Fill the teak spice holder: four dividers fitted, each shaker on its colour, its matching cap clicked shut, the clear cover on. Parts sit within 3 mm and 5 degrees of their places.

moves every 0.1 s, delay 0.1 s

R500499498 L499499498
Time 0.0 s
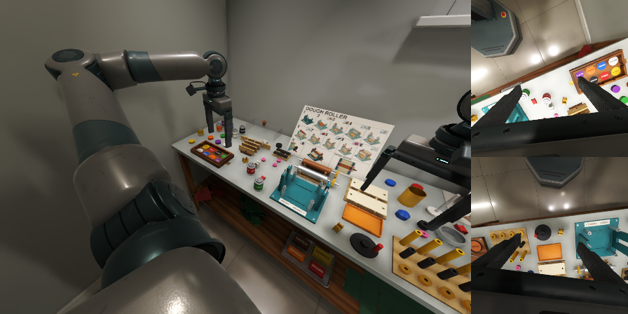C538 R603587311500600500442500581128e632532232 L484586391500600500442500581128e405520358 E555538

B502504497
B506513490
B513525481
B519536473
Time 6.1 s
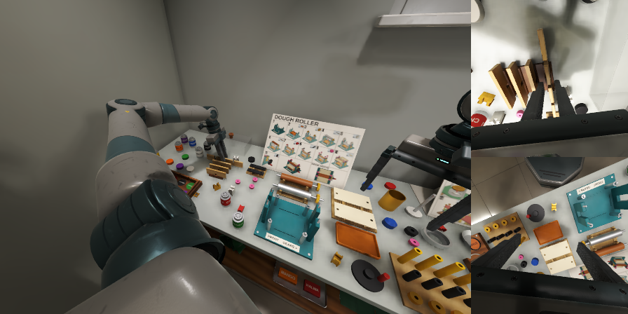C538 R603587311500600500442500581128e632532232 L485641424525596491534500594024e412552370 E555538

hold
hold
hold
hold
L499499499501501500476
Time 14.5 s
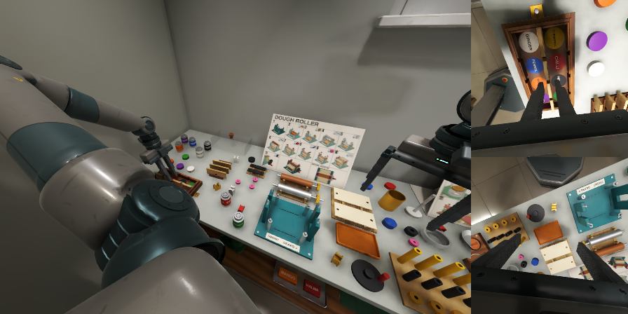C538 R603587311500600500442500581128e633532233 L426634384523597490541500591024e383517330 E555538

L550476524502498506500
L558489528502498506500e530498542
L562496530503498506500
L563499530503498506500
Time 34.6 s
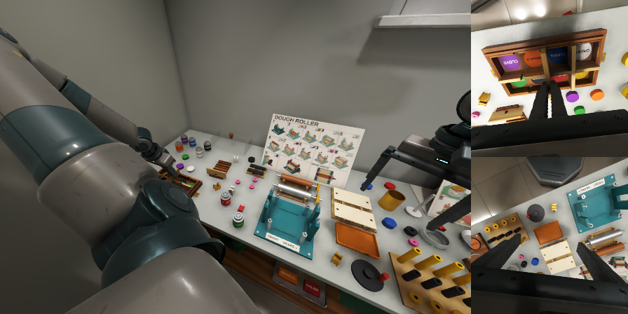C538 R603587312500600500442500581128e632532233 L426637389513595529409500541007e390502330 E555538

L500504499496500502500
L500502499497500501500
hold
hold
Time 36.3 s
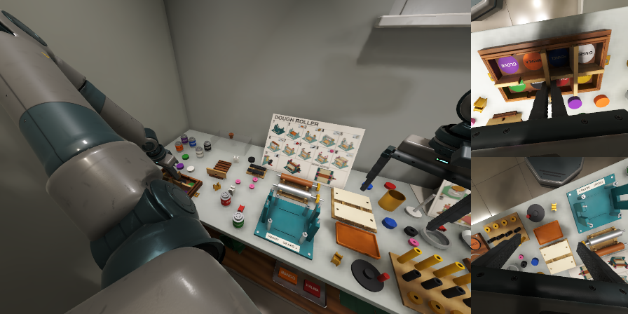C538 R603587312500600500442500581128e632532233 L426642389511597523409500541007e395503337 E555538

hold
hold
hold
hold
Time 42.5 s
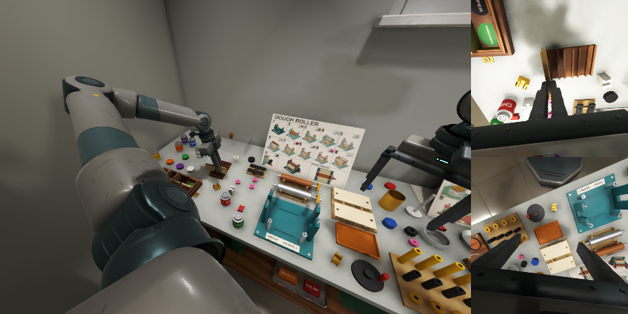C538 R603587311500600500442500581128e632532232 L481634397525596493529500596007e400535359 E555538

L488471495500477499500
L483476493500476499500
L478481491500476499500
L474486490500476499500
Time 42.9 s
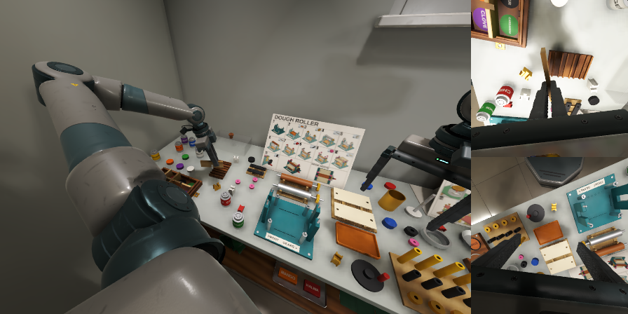C538 R603587311500600500442500581128e632532232 L477625396527596500504499600007e396526352 E555538

L472489490501476498500
L471492489501476498500
L471495489500477499500
L471496488500477499500
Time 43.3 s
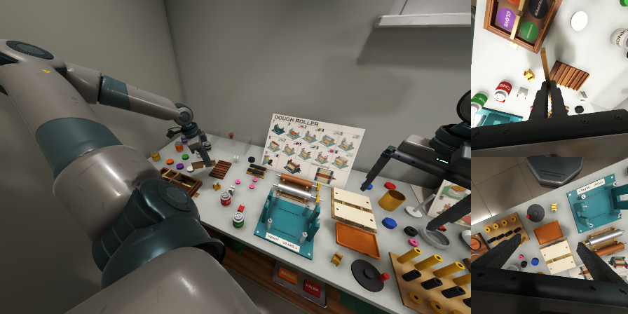C538 R603587311500600500442500581128e632532232 L468622393528596508477498597007e392516343 E555538

L470497489500476499500
L470498488500476499500
L470498488500476499500
L469498488501476499500
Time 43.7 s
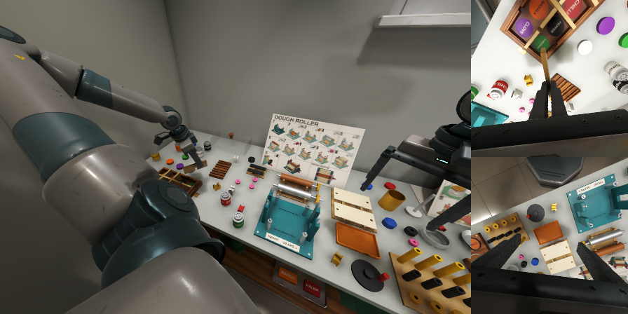C538 R603587312500600500442500581128e632532233 L459622390526595516452499587007e390507334 E555538

L469499488501476499500
L469500488501476499500
L470502488500476499500
L470504489500476499500
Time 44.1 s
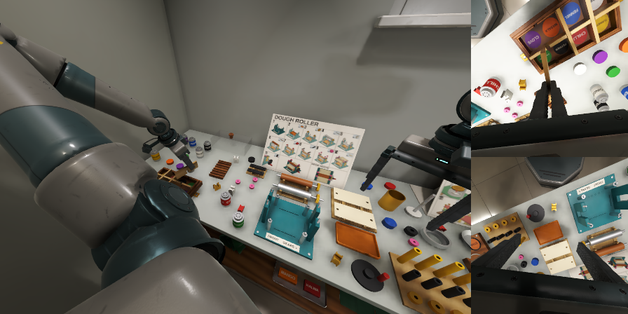C538 R603587312500600500442500581128e632532233 L448622387522595523430499571007e391499328 E555538

L473509490500476499500
L478516491500476500500
L485521494500480500500
L492523497501486500500
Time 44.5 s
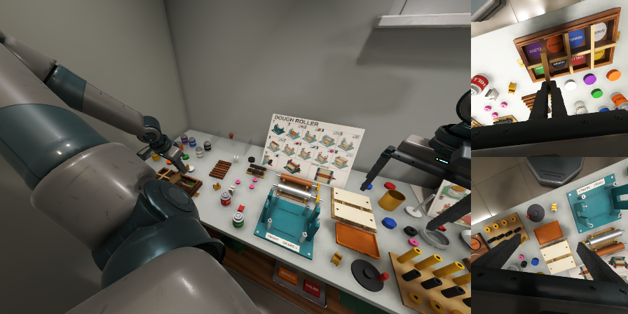C538 R603587312500600500442500581128e632532233 L440626384516595528413500550007e390498324 E555538

L497520499
hold
L500505498500499500500
L500500498
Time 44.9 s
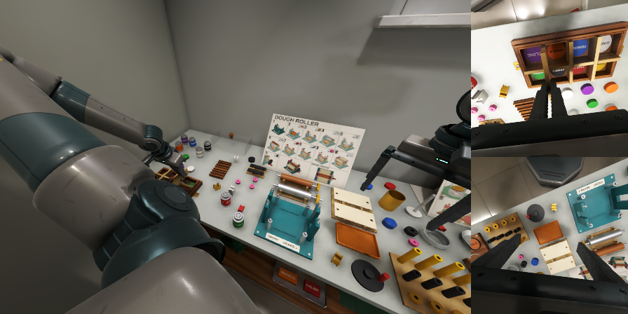C538 R603587312500600500442500581128e633532233 L439632384513594530409499542007e386506325 E555538

hold
hold
L499500499
L499502499501500499500
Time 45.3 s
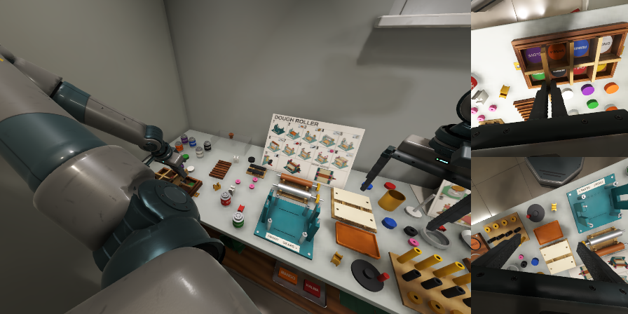C538 R603587312500600500442500581128e632532233 L439632384513595530409500541007e386506326 E555538

L499507499
L499512499
L500512499
L500509498
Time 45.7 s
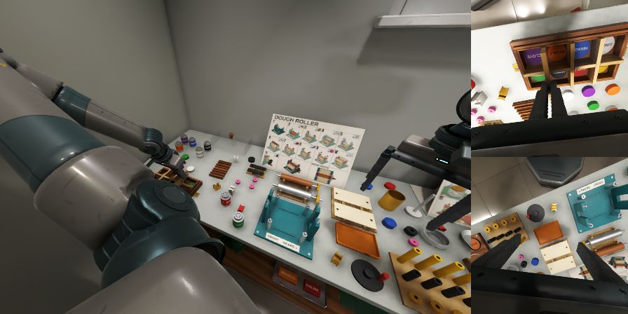C538 R603587312500600500442500581128e632532233 L439635384514594530409500541007e385508326 E555538

L499504497
L499501496
L499500497499500500500
L499500497498500501500
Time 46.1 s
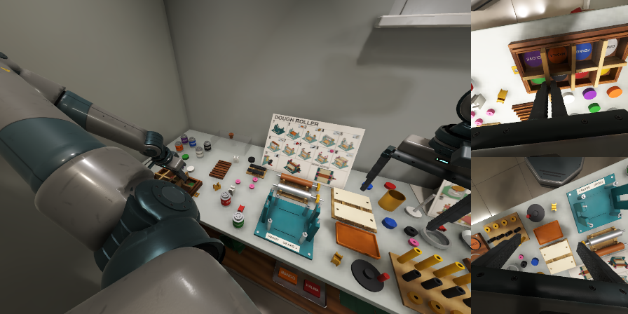C538 R603587312500600500442500581128e632532233 L438637383514594531409500541007e384511326 E555538

L500502498496500502500
L500503498495500502500
L500504498495500502500
L500504498496500502500
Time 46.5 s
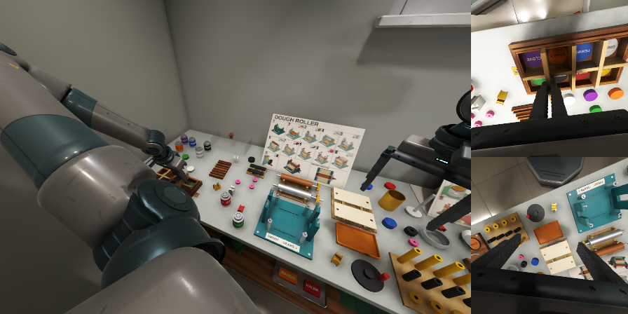C538 R603587311500600500442500581128e632532232 L439638383513596527409500542007e386509329 E555538

hold
hold
L499500498
hold
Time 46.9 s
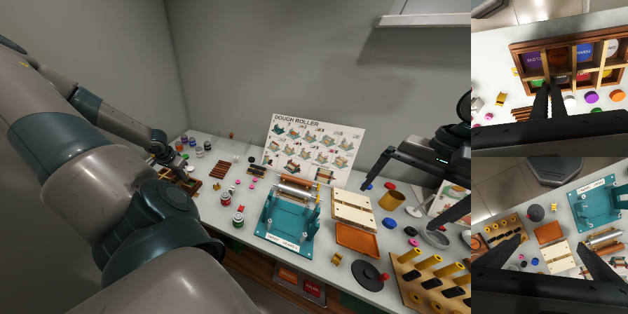C538 R603587311500600500442500581128e632532232 L439639383511596524409500542007e388509332 E555538

hold
L499503498
L500507499
L500510499
L500511499
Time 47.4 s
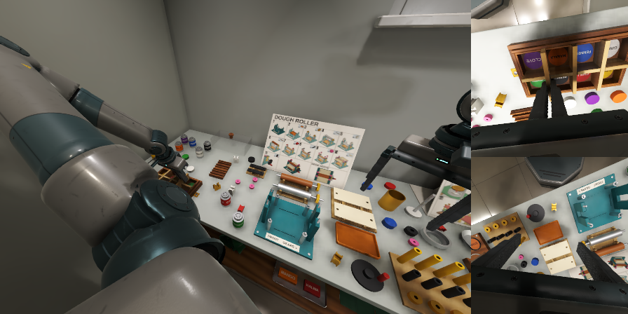C538 R603587312500600500442500581128e632532233 L439640384511596524409500542007e388510333 E555538

L500509499
L500507499
hold
hold
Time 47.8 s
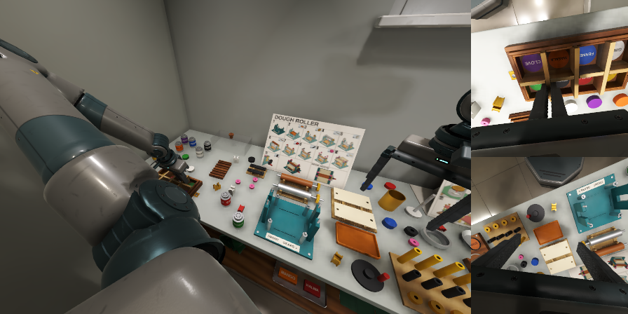C538 R603587312500600500442500581128e632532233 L439644384511596524409500542007e387513334 E555538

hold
hold
L500500499500500500540
L500500499500500500540
L500500499500500500540
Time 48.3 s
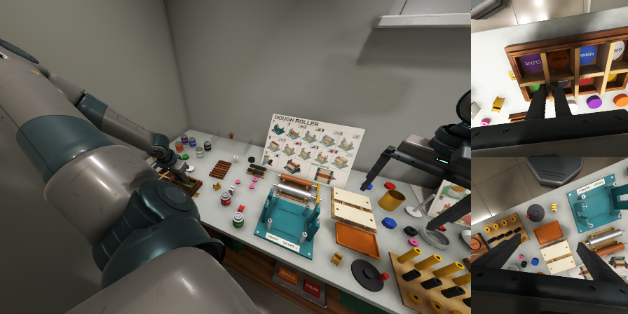C538 R603587312500600500442500581128e632532233 L439644384511597524409500542031e388513335 E555538

L500499499500500500512
hold
hold
L500492498
L500479498e501486490
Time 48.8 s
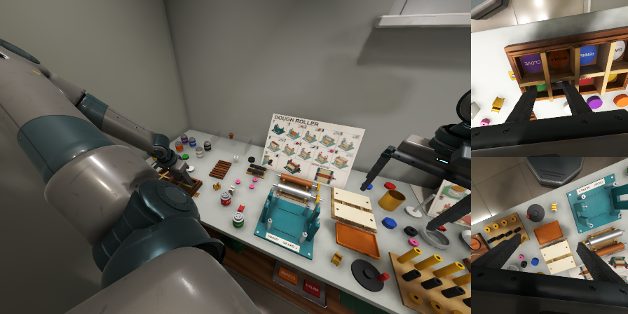C538 R603587312500600500442500581128e632532233 L439644384511597524409500542058e388513335 E555538

L498466502501501500500e506472486
L495456509501504500500e513461485
L491457523500507500500e515465491
L485467540500510500500e508485498
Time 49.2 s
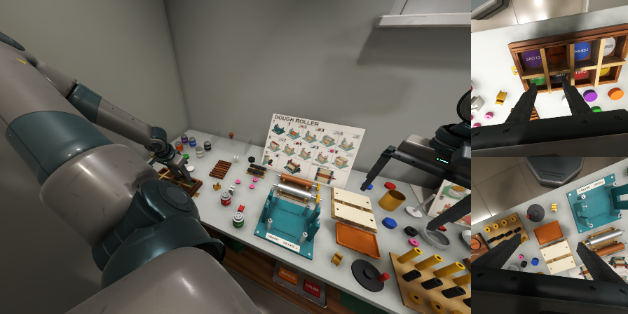C538 R603587311500600500442500581128e633532233 L438635384511596524410500543058e389506331 E555538

L482479553500511499500e496511504
L478489560500512499500
L477494561500512499500
L477497562500513499500
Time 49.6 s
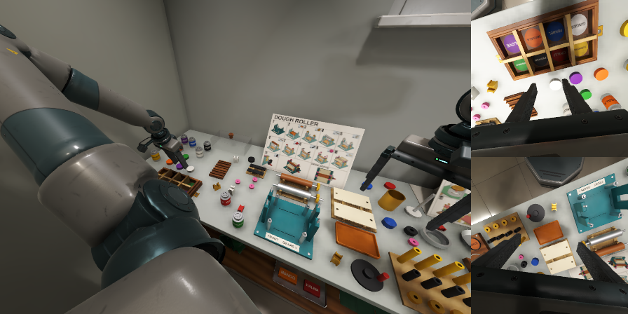C538 R603587312500600500442500581128e632532233 L432627400514597522415500553058e389505331 E555538

L478498561501513500500
L477498562501513500500
L477499562501512501500
L476499562501512501500
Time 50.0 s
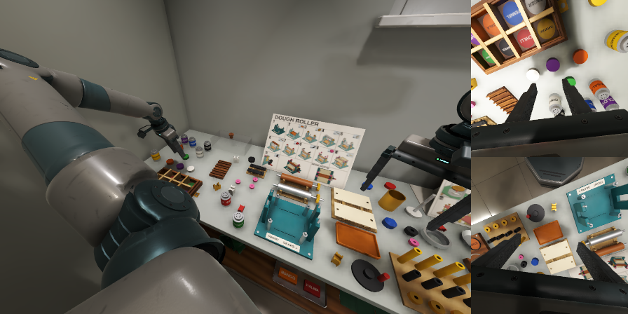C538 R603587311500600500442500581128e633532232 L425626420518596519424501565058e386520337 E555538

L476499561501512501500
L476499560501512501500
L478499556501511501500
L481500550501509501500
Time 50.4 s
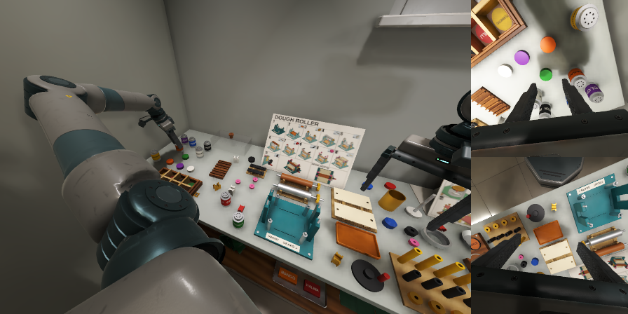C538 R603587311500600500442500581128e633532232 L417626441520596516433501575058e391534349 E555538

L484502540501507501500
L488505529501505501500
L492506518501503501500
hold
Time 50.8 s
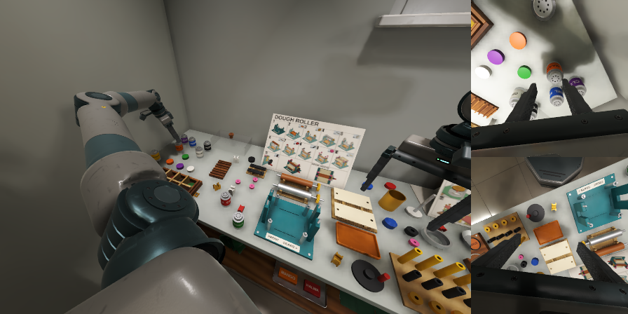C538 R603587311500600500442500581128e633532232 L412627456522596515441502581058e401546361 E555538

hold
hold
hold
L499499499
hold
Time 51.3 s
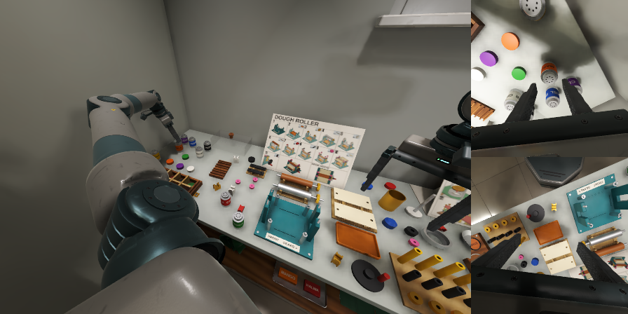C538 R603587311500600500442500581128e633532232 L411628458522596515442501581058e404548364 E555538

hold
L499506499
L499514499
L499521499500500501500
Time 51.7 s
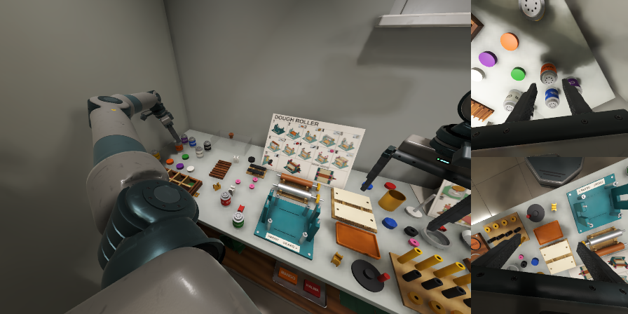C538 R603587311500600500442500581128e633532232 L410629458522596515442500581058e404549364 E555538

L500524499
L500521499
L499516498
L499509498501500500500
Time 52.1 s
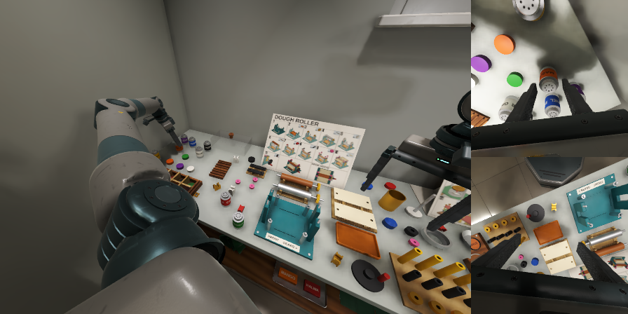C538 R603587311500600500442500581128e633532232 L410637459521597515442500581058e406551366 E555538

hold
hold
hold
hold
L500498498500500500460
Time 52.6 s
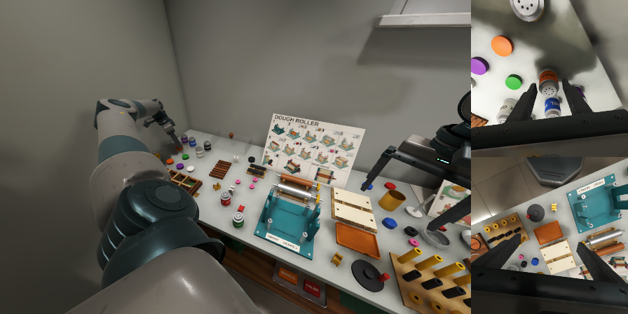C538 R603587311500600500442500581128e633532232 L410639458521597515442500581058e406552366 E555538

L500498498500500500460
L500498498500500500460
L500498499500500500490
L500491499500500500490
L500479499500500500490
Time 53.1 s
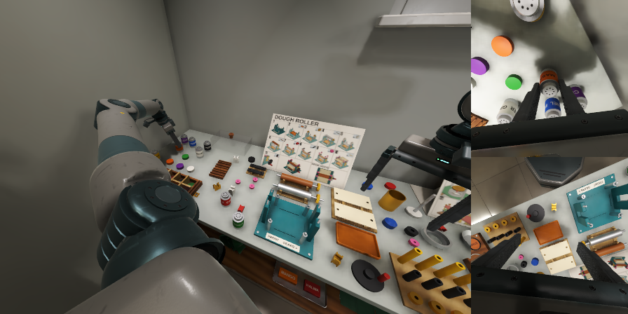C538 R603587311500600500442500581128e633532232 L410639458521597515442500581042e406552366 E555538

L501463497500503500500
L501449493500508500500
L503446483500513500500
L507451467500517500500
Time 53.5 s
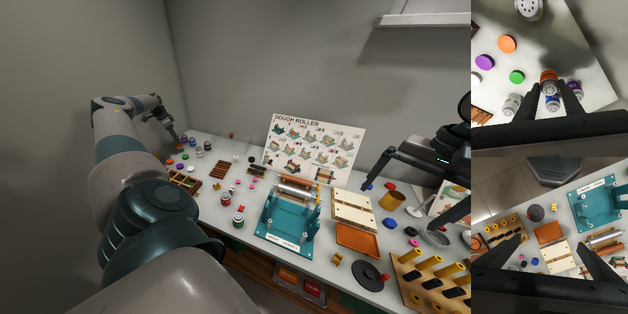C538 R603587311500600500442500581128e633532232 L410630458521597514444500583043e405549364 E555538

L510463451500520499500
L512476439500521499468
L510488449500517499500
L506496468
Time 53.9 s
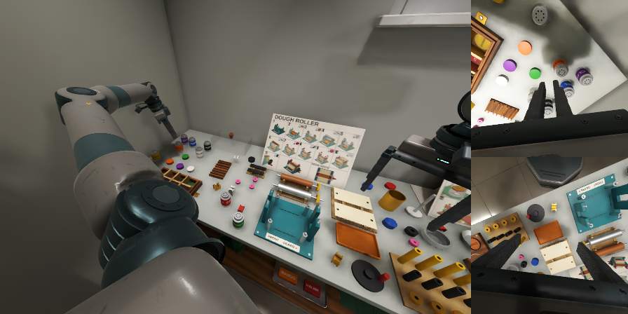C538 R603587311500600500442500581128e633532232 L413617446523597510463499593002e394539354 E555538

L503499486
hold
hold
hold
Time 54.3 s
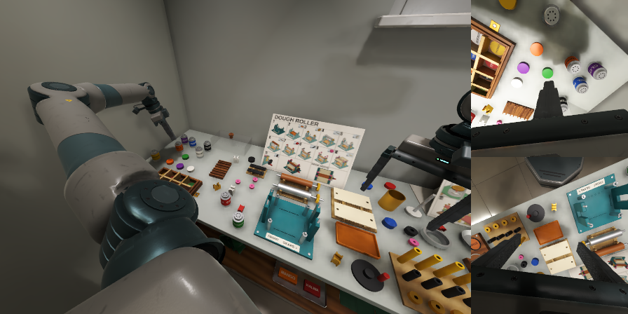C538 R603587311500600500442500581128e632532232 L415616438524597508471499596000e390535349 E555538

L499499500500499500540
L498504508500495500540
L496510520500490500540
L494515530500485500518
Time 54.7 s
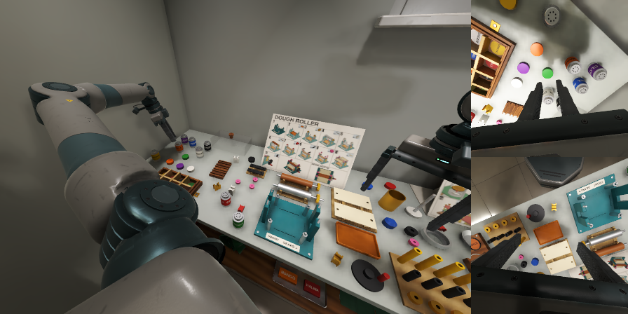C538 R603587311500600500442500581128e633532232 L414616439524597508469500595040e391536350 E555538

L493519536500482500500
L492519537500482500500
L493518534501483500500
L494516526501487500500
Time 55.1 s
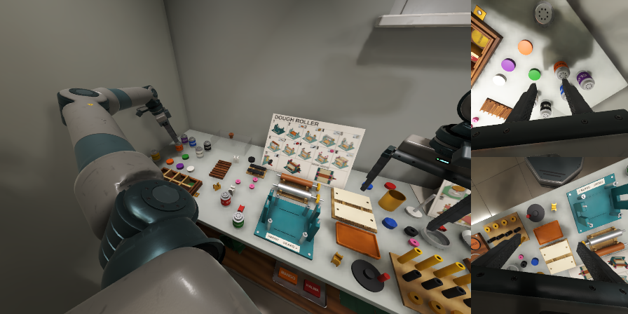C538 R603587311500600500442500581128e633532232 L412622450523597512453501588058e397542357 E555538

L496514517501491501500
L497510509501495501500
hold
hold
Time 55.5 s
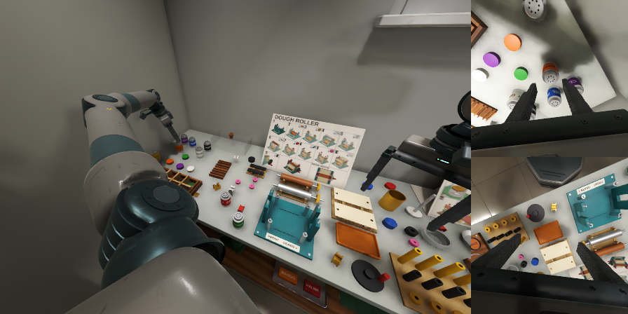C538 R603587311500600500442500581128e633532232 L411627457521597515443500582058e403547363 E555538

hold
hold
L500506500500500500500
L500514500
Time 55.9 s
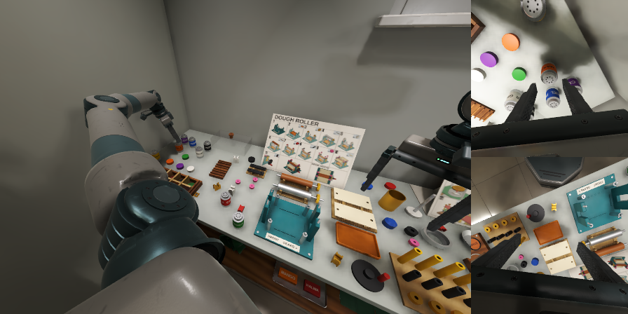C538 R603587311500600500442500581128e633532232 L411628458521597515442500581058e403548363 E555538

L500522500
L499524500
L499522499
L499517499
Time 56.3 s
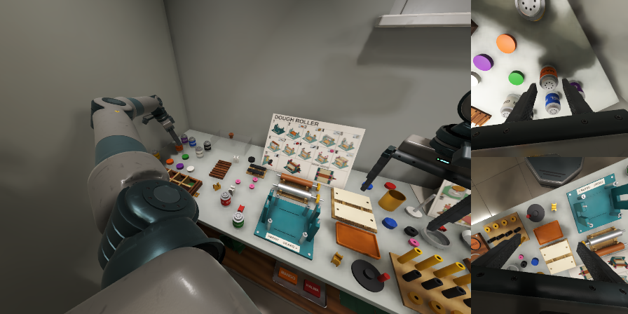C538 R603587311500600500442500581128e633532232 L410635458521597515442500581058e405550365 E555538

L500510498
hold
L500500498
hold
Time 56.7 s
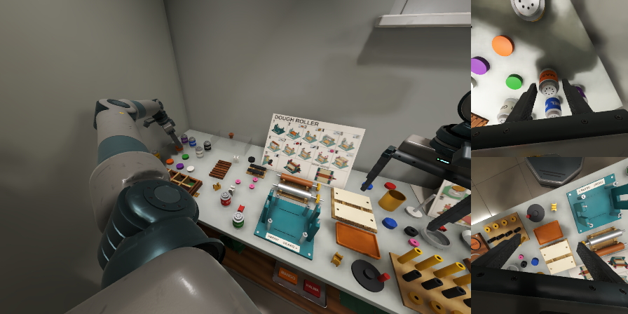C538 R603587311500600500442500581128e633532232 L410639458521597515442500581058e406552366 E555538

hold
L500498499500500500460
L500498499500500500460
L500498499500500500460
L500498498500500500490
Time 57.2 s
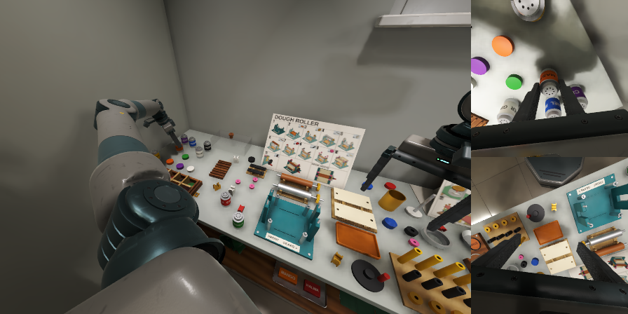C538 R603587311500600500442500581128e633532232 L410639458521597515442500581042e406552366 E555538

L500491498500500500490
L500479498500500500490
L501463497500503500500
L501450494500508500500
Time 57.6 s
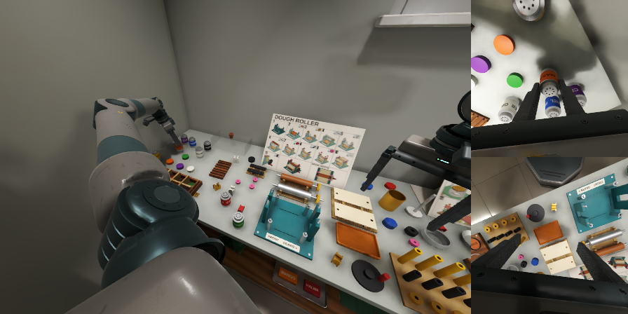C538 R603587311500600500442500581128e633532232 L410636458521597515442500581042e406551365 E555538

L503446483500513499500
L506451467500517499500
L509462451500520499500
L512476438500521499500
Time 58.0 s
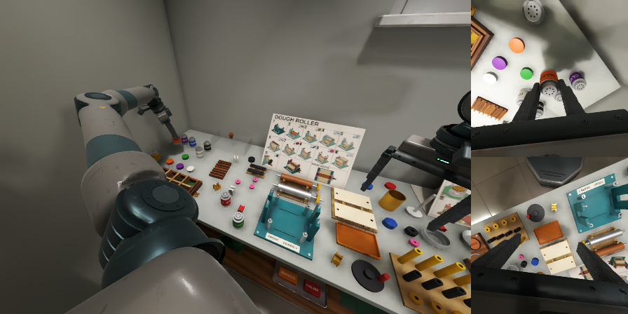C538 R603587311500600500442500581128e632532232 L412620452523597512454500589042e400545361 E555538

L514487431500522499500
L515495428499522499500
L515498427499522499500
L515499427499522499500
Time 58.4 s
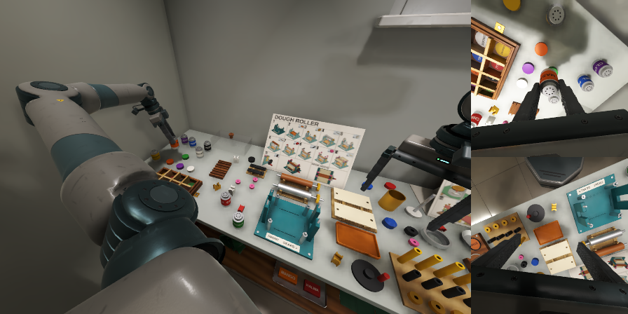C538 R603587311500600500442500581128e633532232 L416616432525597507477499597042e388534346 E555538

L514499427499522499500
L514499427499523499500
L514499427499523499500
L514500427499523499500
